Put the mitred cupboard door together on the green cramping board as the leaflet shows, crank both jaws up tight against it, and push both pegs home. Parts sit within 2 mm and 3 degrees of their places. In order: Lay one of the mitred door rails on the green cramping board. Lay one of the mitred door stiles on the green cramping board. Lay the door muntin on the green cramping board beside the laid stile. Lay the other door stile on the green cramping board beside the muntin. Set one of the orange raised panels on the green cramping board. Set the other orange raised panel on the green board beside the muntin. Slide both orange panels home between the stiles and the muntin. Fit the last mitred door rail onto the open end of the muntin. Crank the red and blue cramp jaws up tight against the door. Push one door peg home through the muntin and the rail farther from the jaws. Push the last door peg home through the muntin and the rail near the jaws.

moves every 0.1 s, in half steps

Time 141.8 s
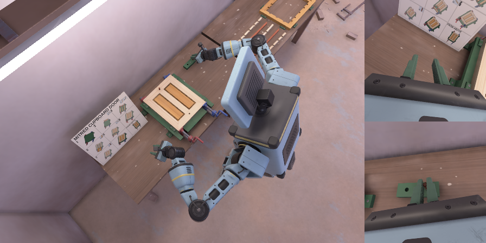C568 R508865527436565541554501584009e616805502 L446836337430567526536500593035e512792251

R500430497
R499404494e509456505
R500392484e515450504
R496404448500490500500e509460502
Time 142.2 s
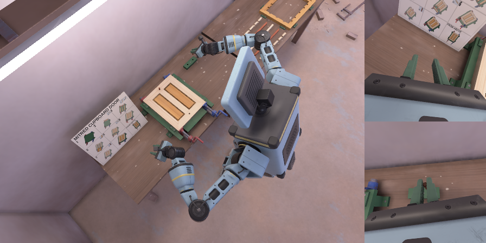C568 R508846526436565541554501584009e619796503 L446836337430567526536500593035e512793251

R492434411500480500500e507474501
R490464387500476500500e503486500
R492492376498476499500e491496498
R488500370499474502500e480500497
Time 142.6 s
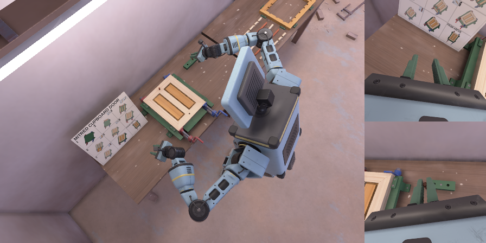C568 R506836502430565530540500592009e620793503 L446836337430567527536500593035e512792251

R490502369499474502500e477498497
R491498367500474500500e467498494
R491496370500474500500e461498492
R491502370500474500500e455498489
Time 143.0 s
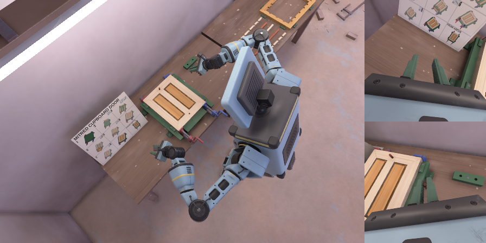C568 R504836477426565517523501597009e613792502 L446836337430567527536500593035e512792251

R491502370500474500500e446498485
R490498369500474500500e438498481
R491500370498474499500e435500476
R491498370500474500500e431498471
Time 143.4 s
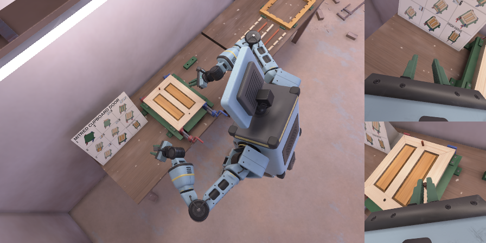C568 R502837445424565501502501600009e599792498 L446836337431567526536500593035e512793251

R492498369500474500500e428498465
R494502370500474500500e426502459
R491500373499474502500e428502455
R494514393499478502500e438510456
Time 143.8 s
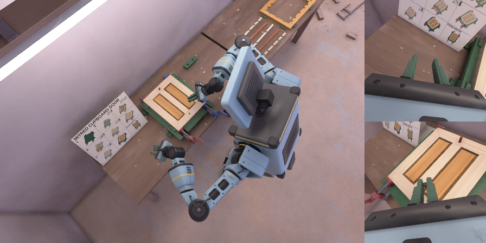C568 R501836419425565488484500599009e583792489 L446836337430567526536500593035e512793251

R497532421500484500500
R499542453500490500500
R499546482
R501528496
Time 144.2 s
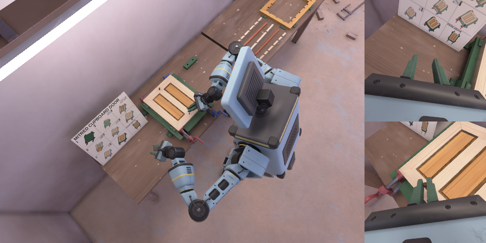C568 R500844404426565480474500597009e576798483 L446836337430567526536500593035e512792251

R500510500
hold
hold
R500502500
